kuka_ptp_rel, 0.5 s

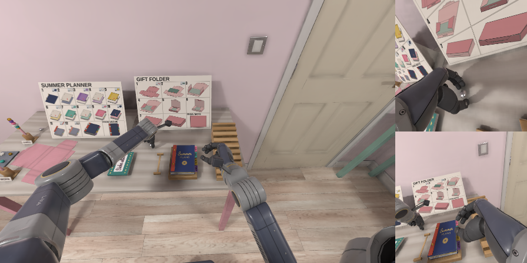R joints -36 -7 17 122 -7 -47 65, 482 -64 178, 49 62 -61, 85 -48 20, 13, tips 15 33 124, 24 61 126, 6 61 125, -10 40 66, -21 39 60. L joints 16 65 -83 42 33 -57 68, 698 195 15, 0 0 -100, -89 -45 0, 32, tips 15 -23 124, 24 -71 125, 6 -70 125, -10 -40 66, -21 -40 59. Torso joints 601. Base. Camera 115 -6 665, 71 -6 -71, -8 -100 0

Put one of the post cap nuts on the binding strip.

R: GRIP(13.6)
L: PTP_REL {A1 -0.06, A2 0.03, A3 0.02, A4 -0.16, A5 0.07, A6 0.08, A7 -0.09}
L: GRIP(22.1)
L: SET_thumb({thumb_x 0.1, thumb_y -4.4, thumb_z 0.0})
L: SET_index({index_x -0.1, index_y 4.1, index_z 0.0})
L: SET_middle({middle_x 0.0, middle_y 4.5, middle_z 0.2})
